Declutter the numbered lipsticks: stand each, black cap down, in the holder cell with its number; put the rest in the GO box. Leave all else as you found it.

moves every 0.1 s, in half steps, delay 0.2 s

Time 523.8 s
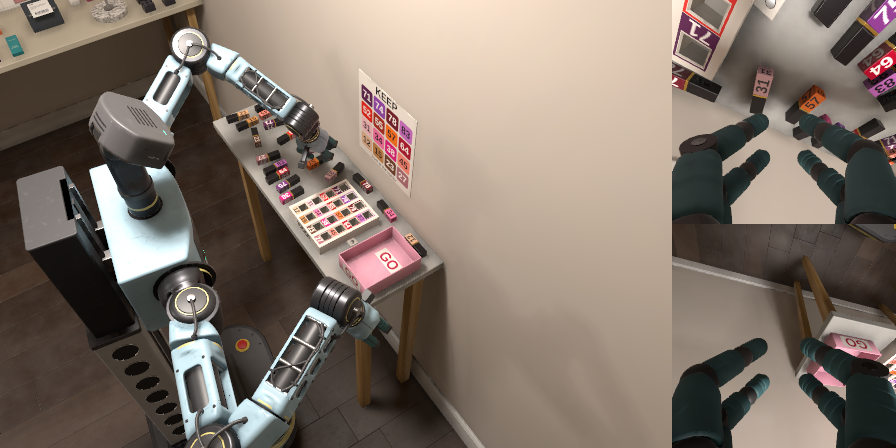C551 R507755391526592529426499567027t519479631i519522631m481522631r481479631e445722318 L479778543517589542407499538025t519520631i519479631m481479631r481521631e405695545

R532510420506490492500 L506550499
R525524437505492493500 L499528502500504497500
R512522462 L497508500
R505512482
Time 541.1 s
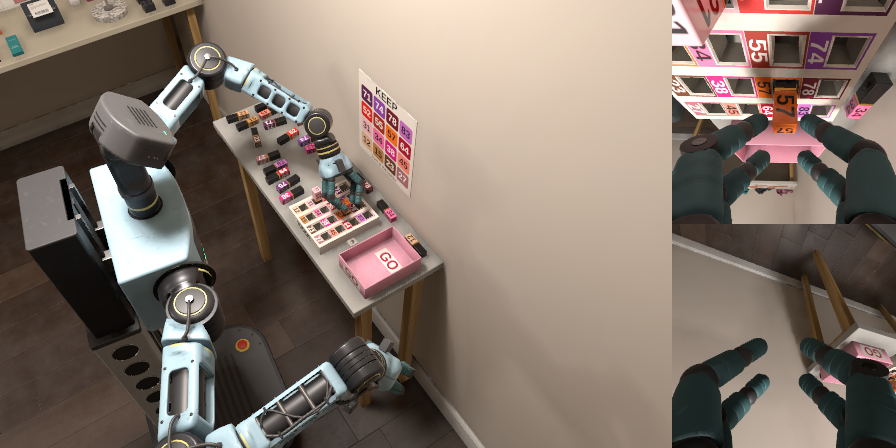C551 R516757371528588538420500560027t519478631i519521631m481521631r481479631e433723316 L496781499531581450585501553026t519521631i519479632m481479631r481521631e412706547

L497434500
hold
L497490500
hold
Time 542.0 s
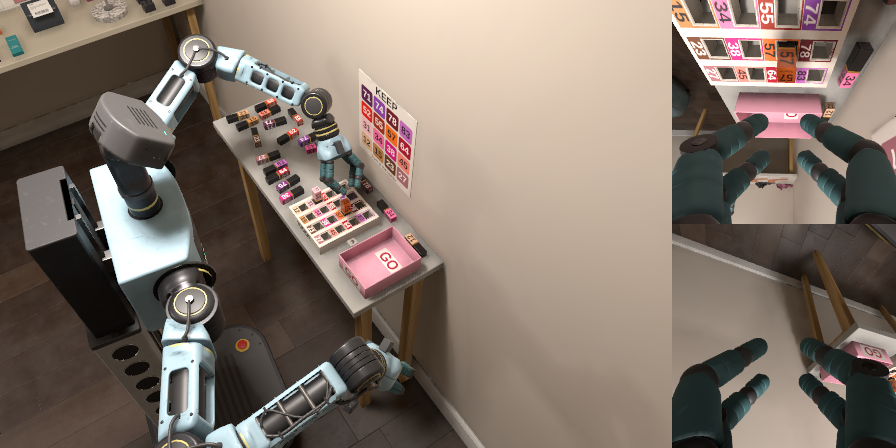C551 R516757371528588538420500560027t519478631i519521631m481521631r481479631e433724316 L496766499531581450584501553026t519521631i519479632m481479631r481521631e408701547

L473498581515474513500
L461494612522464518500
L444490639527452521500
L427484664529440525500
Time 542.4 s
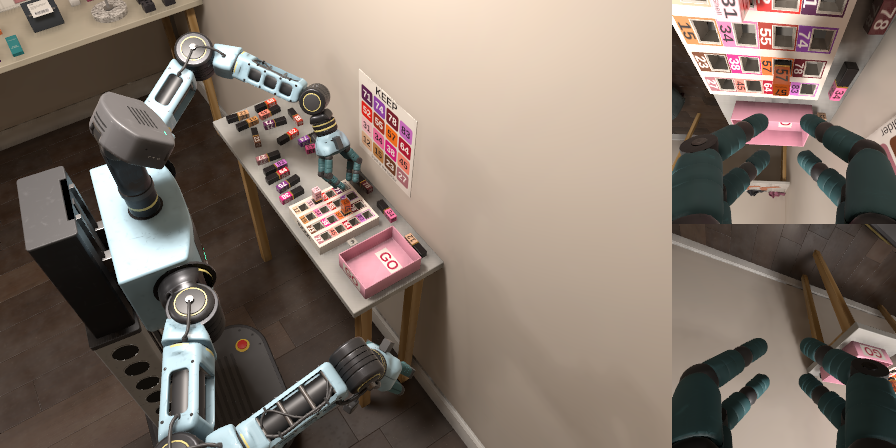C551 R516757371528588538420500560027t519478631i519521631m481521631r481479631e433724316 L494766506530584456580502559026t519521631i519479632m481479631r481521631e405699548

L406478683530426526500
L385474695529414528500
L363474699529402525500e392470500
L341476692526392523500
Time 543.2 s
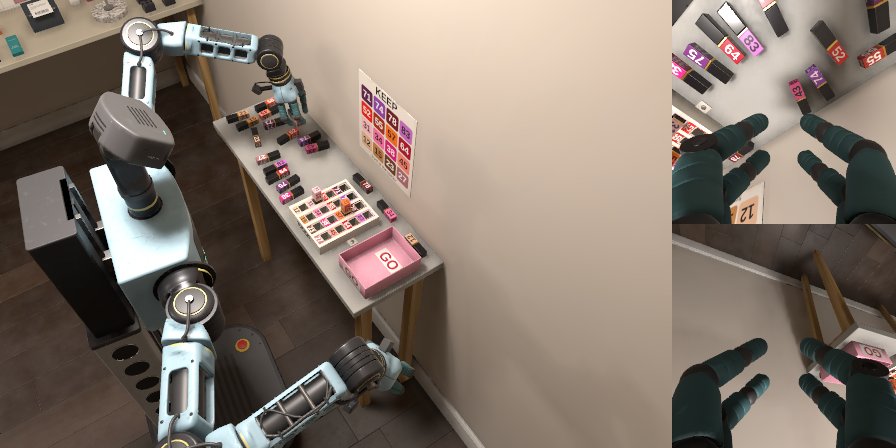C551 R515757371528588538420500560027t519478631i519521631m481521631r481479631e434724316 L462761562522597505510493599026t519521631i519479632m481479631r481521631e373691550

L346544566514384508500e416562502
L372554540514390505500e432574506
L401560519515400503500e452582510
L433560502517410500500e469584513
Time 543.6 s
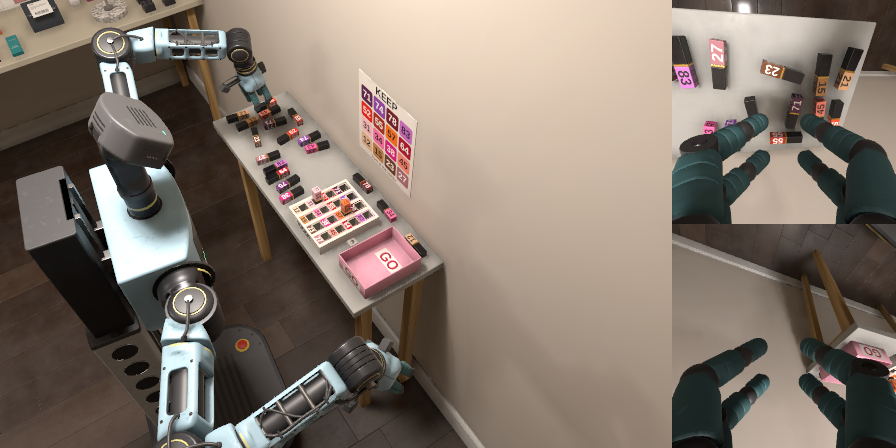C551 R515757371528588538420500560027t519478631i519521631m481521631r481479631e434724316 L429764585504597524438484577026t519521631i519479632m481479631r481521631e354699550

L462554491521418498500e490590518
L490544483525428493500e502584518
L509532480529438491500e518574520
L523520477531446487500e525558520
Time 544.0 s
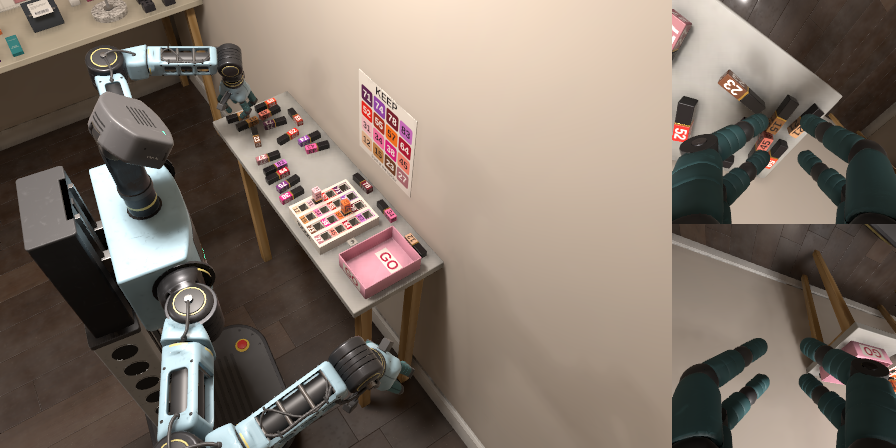C551 R515757371528588538420500560027t519478631i519521631m481521631r481479631e434724316 L415774587489595530407480531026t519521631i519479632m481479631r481521631e347712552

L532508479532454486500e535546517
L535498481533462484500
L535490485530468485500
L531486487528476485500
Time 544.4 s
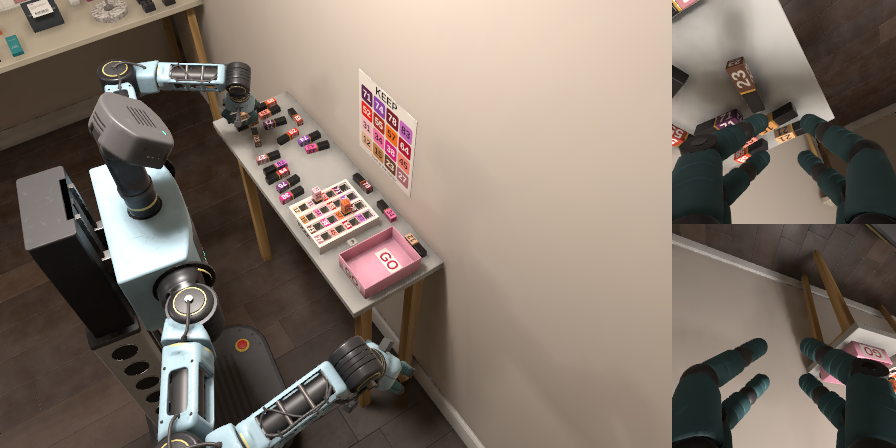C551 R515757371528588537420500560027t519478631i519521631m481521631r481479631e434724316 L418778584483590541401484494026t519521631i519479632m481479631r481521631e351723555

L524486490522482486500e525516510
L519488491518488488500e517508507
L512492494510492492500e511502505
L504494498505496496500e508500503
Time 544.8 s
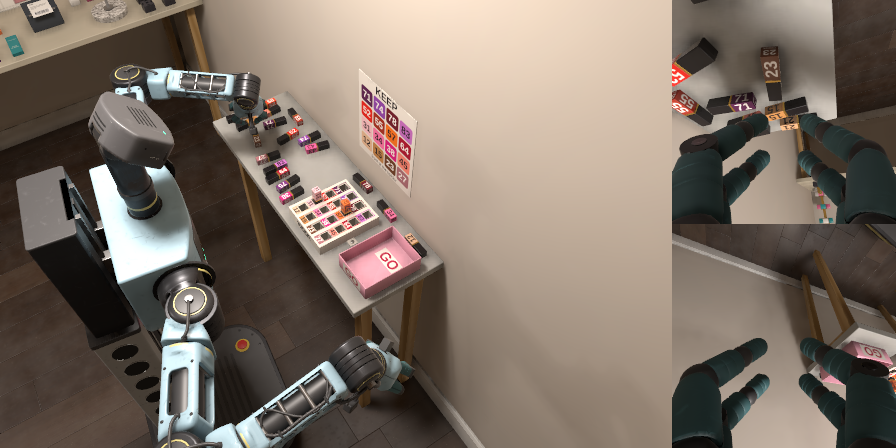C551 R516757371528588537420500560027t519478631i519521631m481521631r481479631e434723316 L424776582483583553403495477026t519521631i519479632m481479631r481521631e356728557

hold
hold
L498500499
hold
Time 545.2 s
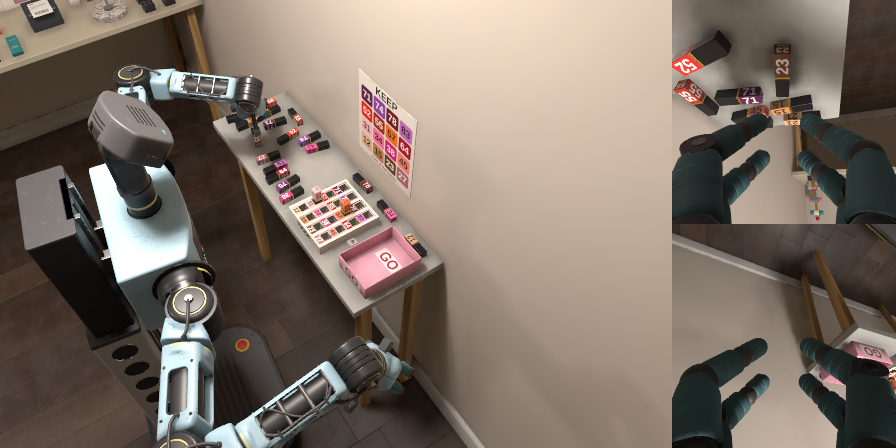C551 R515757371528588537420500560027t519478631i519521631m481521631r481479631e434723316 L425775582484581556404500473026t519521631i519479632m481479631r481521631e358728557

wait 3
L498500499
hold
hold
L498526499
L498552499
L498570499
L500566500501500498500
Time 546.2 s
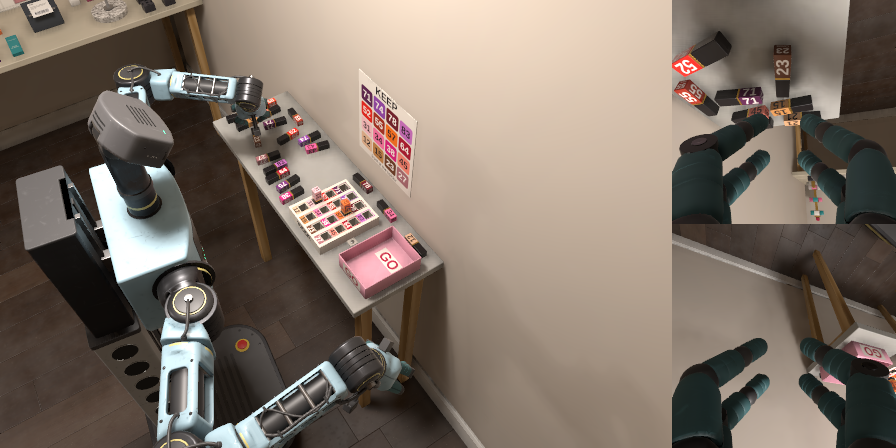C551 R515757371528588537420500560027t519478631i519521631m481521631r481479631e434723316 L425776582484581556404500473026t519521631i519479632m481479631r481521631e358728557

L498544499
hold
hold
L498500499
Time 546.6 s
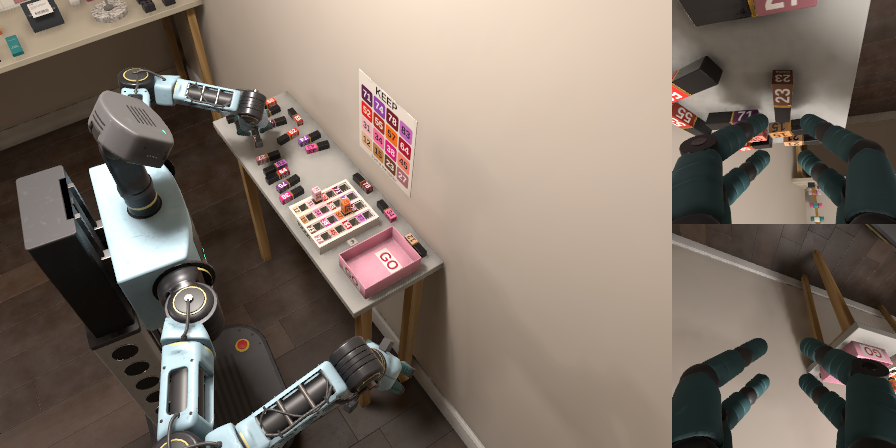C551 R515757371528588537420500560027t519478631i519521631m481521631r481479631e434723316 L425787582484581557404500473026t519521631i519479632m481479631r481521631e359731557

hold
L498502499
L501518498
L502536497
L502548497
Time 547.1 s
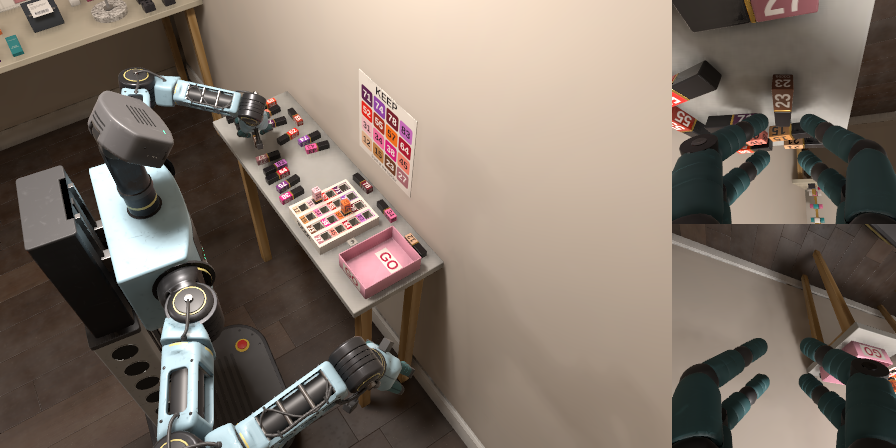C551 R515757371528588537420500560027t519478631i519521631m481521631r481479631e434723316 L425788581484581557404500473026t519521631i519479632m481479631r481521631e359731557

L501548498
L498534499500500500500
hold
L498504499
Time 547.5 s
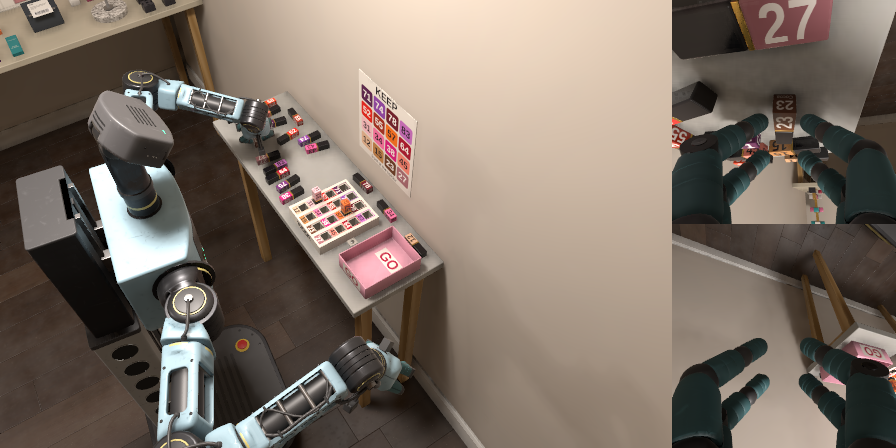C551 R516757371528588537420500560027t519478631i519521631m481521631r481479631e434723316 L426794581484581557404500473026t519521631i519479632m481479631r481521631e361733558

hold
hold
Lt500494499i500506499m500504500r500496500
hold
Lt500495500m500504501r500496501
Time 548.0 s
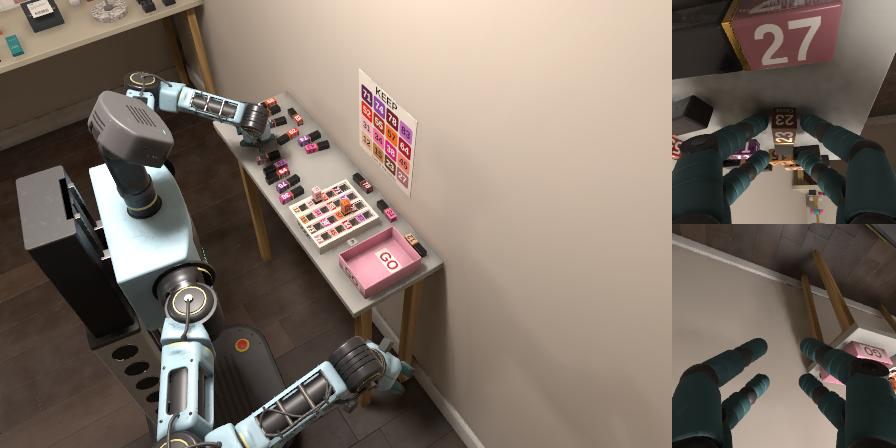C551 R515757371528588537420500560027t519478631i519521631m481521631r481479631e434723316 L426797581484581557404500473026t519521631i519479632m481479631r481521631e361734558

Lt500499500i500502500m500501500r500499500
hold
Lt500500499
hold
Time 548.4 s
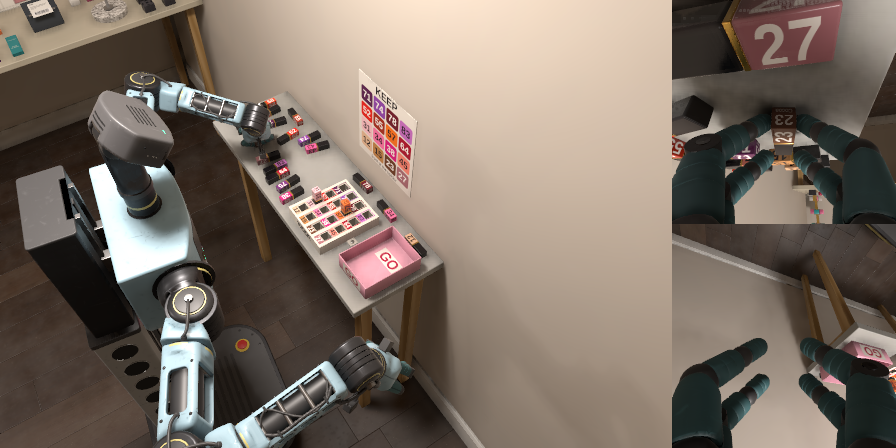C551 R515757371528588537420500560027t519478631i519521631m481521631r481479631e434723316 L426797581484581557404500473018t519517631i519483631m481483631r481517631e361734558

Li500501499
Lt500499500i500502499
hold
hold
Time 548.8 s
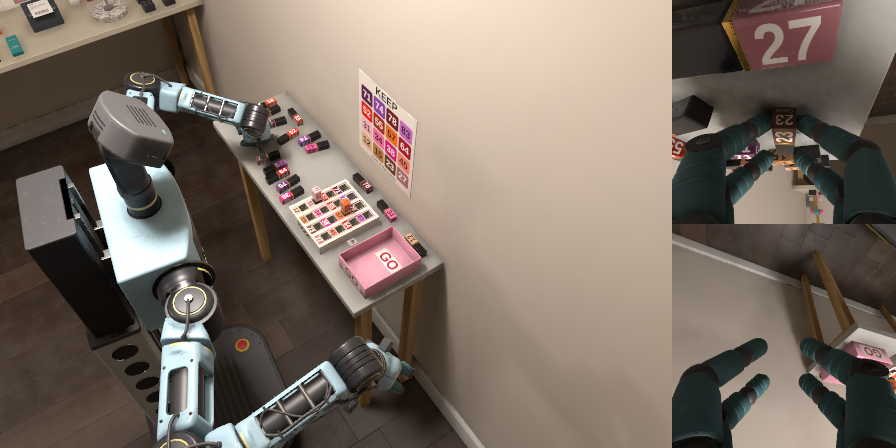C551 R515757371528588537420500560027t519478631i519521631m481521631r481479631e434723316 L426797581484581557404500473018t519517630i519483631m481483631r481517631e361734558

Lm500501500r500499500
hold
hold
L497468500
L497432500
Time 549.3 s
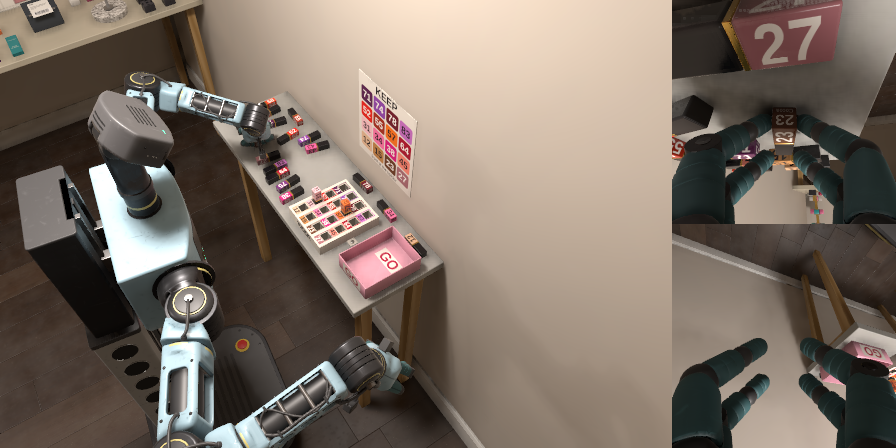C551 R515757371528588537420500560027t519478631i519521631m481521631r481479631e434723316 L426797581484581557404500473018t519517631i519483631m481483631r481517631e361734558

L498388499
L504368491500502500500
L520372465500514500500
L538396436497528500500
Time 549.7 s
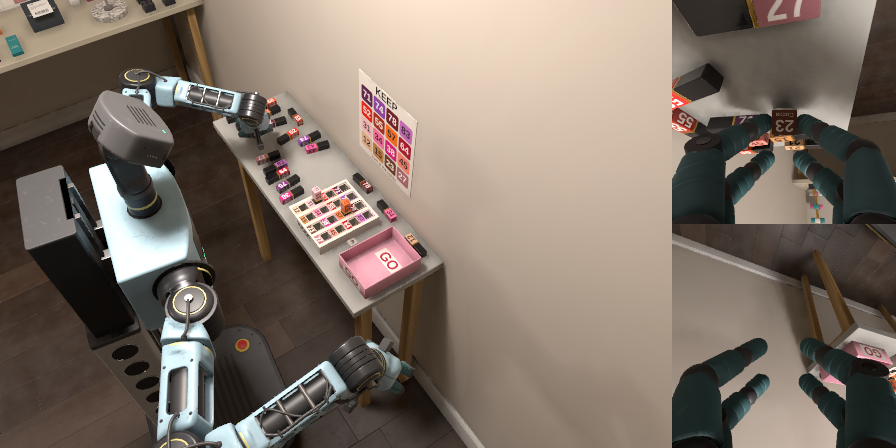C551 R515757371528588537420500560027t519478631i519521631m481521631r481479631e434723316 L426785581484581557404500473018t519517631i519483631m481484631r481516631e359731557

L551434409497538500500
L561464396497544500500t500498500
L564488391497546500500
L564498391497546500500e566528507
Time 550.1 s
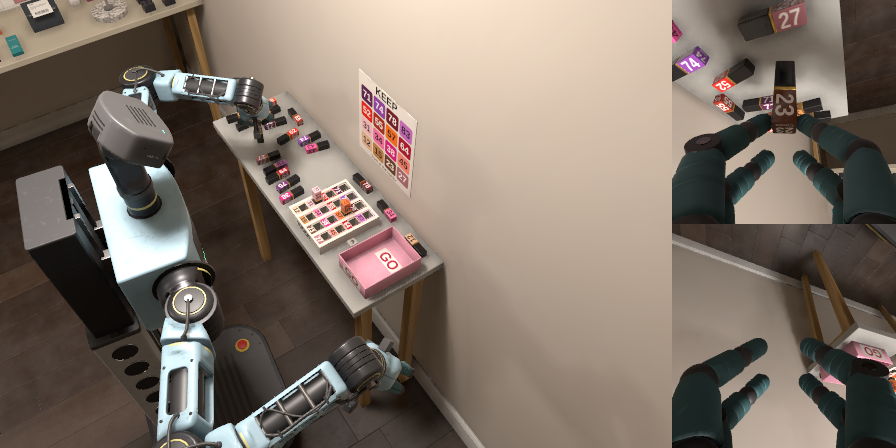C551 R515757371528588537420500560027t519478631i519521631m481521631r481479631e434723316 L433769570493582557401500489018t519517631i519483631m481484631r481516631e362730558

L562504390496546499500
L562504390496546499500
L564504388494546501500e586516496
L564504388494546501500e587498495
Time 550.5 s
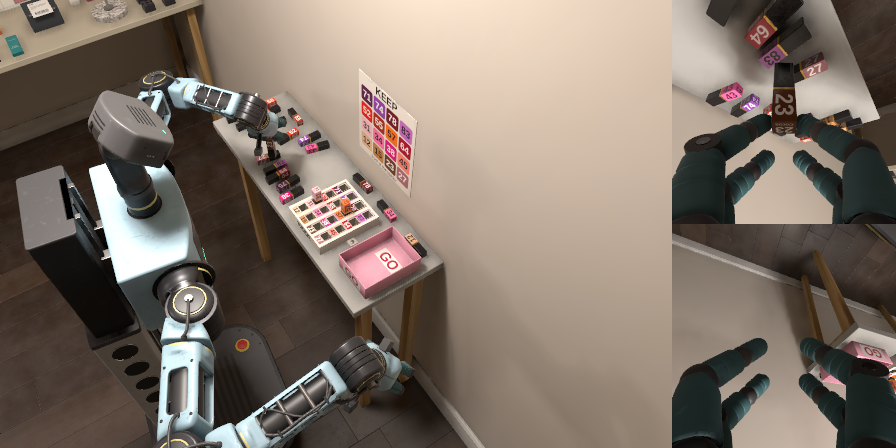C551 R515757371528588537420500560027t519478631i519521631m481521631r481479631e434723316 L444768552509582556401500515018t519517631i519483631m481484631r481516631e373735559

L564502388494546501500e589478491
L564502388494548501500e586466489
L564504388496548502500e590460483
L562504390496548502500e588470476
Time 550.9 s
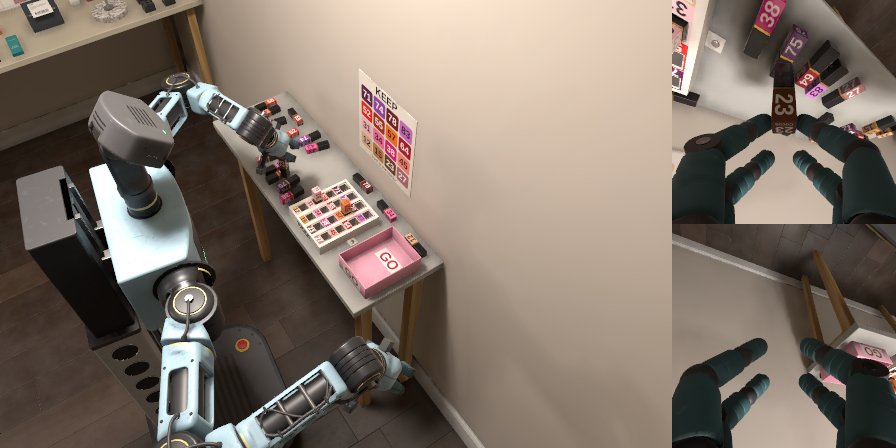C551 R516757371528588537420500560027t519478631i519521631m481521631r481479631e434723316 L455769533522584550409500541018t519517631i519483631m481484631r481516631e387736558

L562504390496546502500e588486469
L564504388494546501500e584500464
L562504387494546501500e584504456
L560504390496546502500e578500455
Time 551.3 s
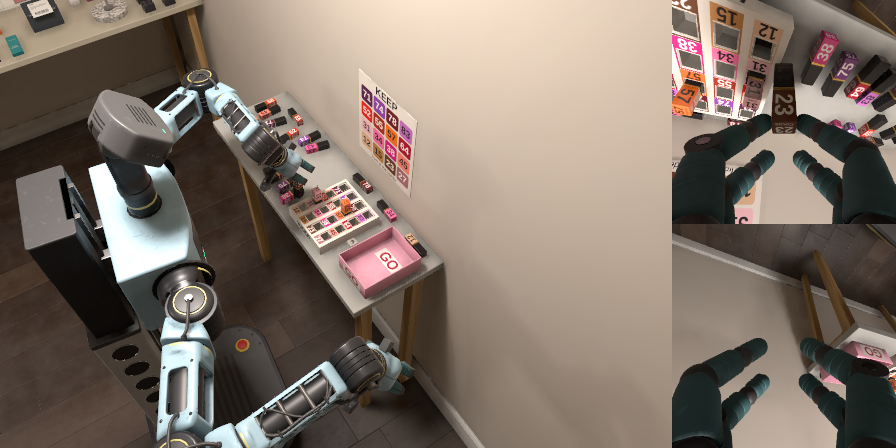C551 R516757371528588537420500560027t519478631i519521631m481521631r481479631e433722316 L467770514533585541423499564018t519517631i519483631m481484631r481516631e403731554

L550502408496540502500
L540500428497532500500
L523500457
L509500480
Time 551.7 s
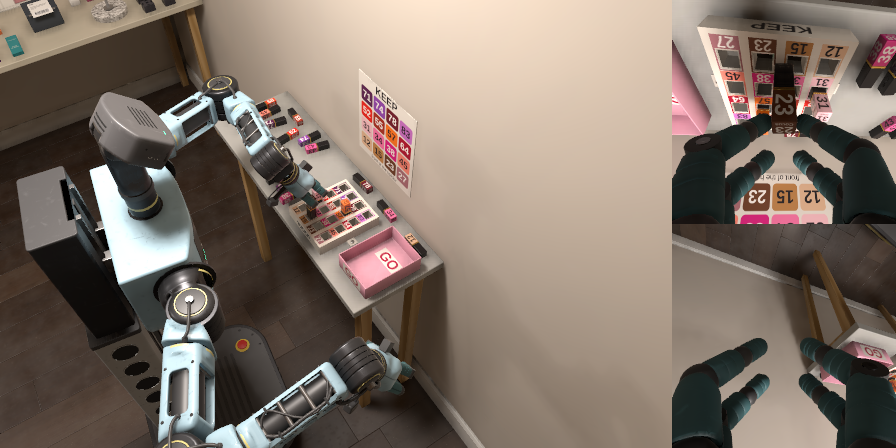C551 R516757371528588538420500560027t519478631i519521631m481521631r481479631e434724316 L477770496540586530442499581018t519517631i519483631m481484631r481516631e417731547

hold
L500500500498502499500
hold
hold
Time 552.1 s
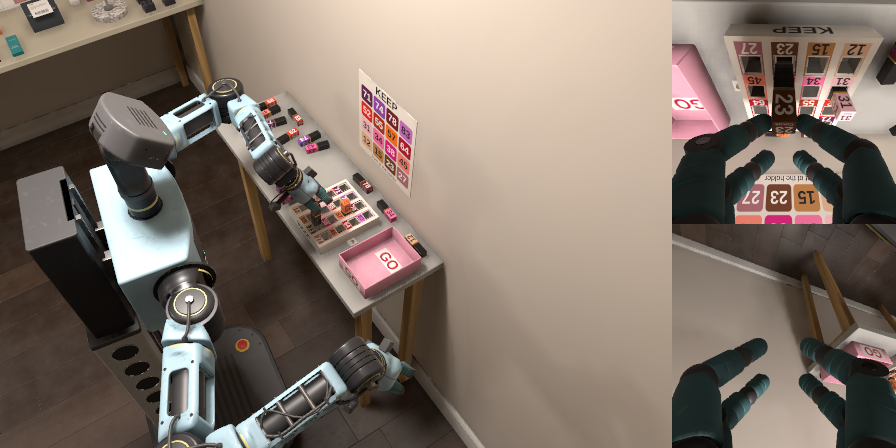C551 R516757371528588538420500560027t519478631i519521631m481521631r481479631e434724316 L479770492542587527446499584018t519517631i519483631m481484631r481516631e420731544

L501504506
L504510508
L504522508500498500500
L499530504
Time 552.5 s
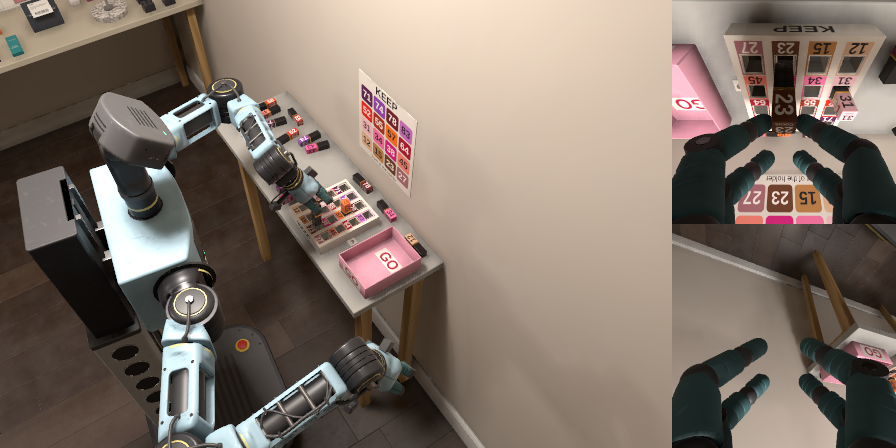C551 R516757371528588538420500560027t519478631i519521631m481521631r481479631e434724316 L480771492542587527447500585018t519517631i519483631m481484631r481516631e420731544

L496538499
L491538496
L492540497
L494536498
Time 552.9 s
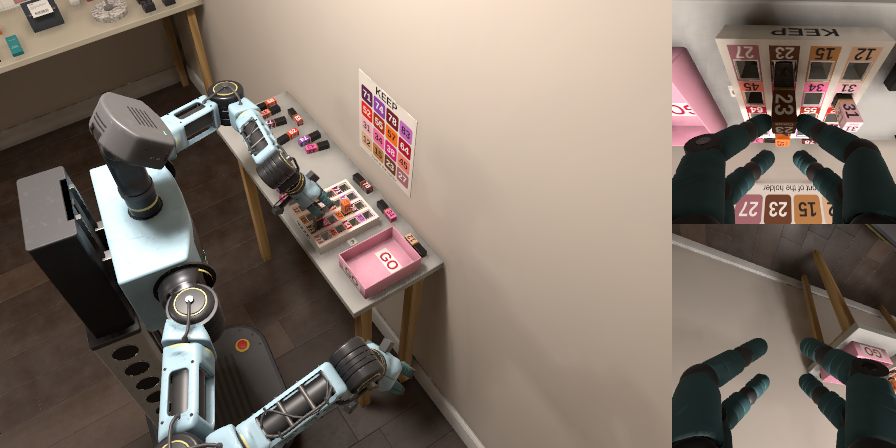C551 R516757371528588538420500560027t519478631i519521631m481521631r481479631e434724316 L480775493542587527446500584018t519517631i519483631m481484631r481516631e420733544

L496526499
hold
L497502500
hold
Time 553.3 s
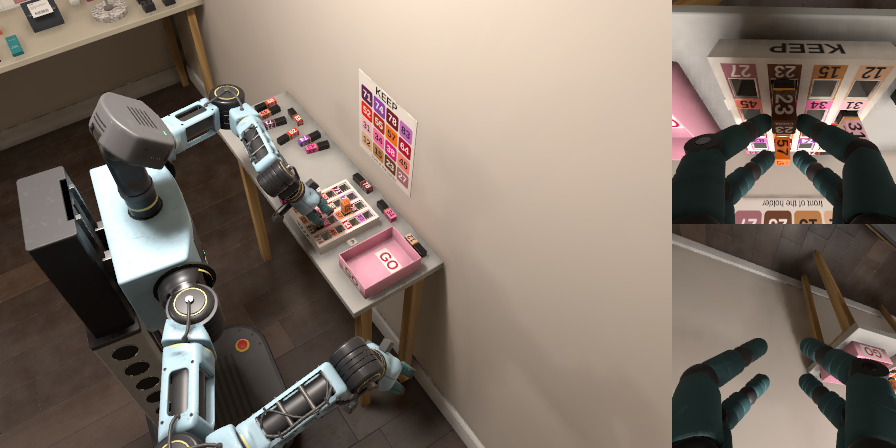C551 R516757371528588538420500560027t519478631i519521631m481521631r481479631e434724316 L479782492542587527446500584018t519517631i519483631m481484631r481516631e419736544

hold
hold
hold
L498498503
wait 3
Lt500499500i500501500
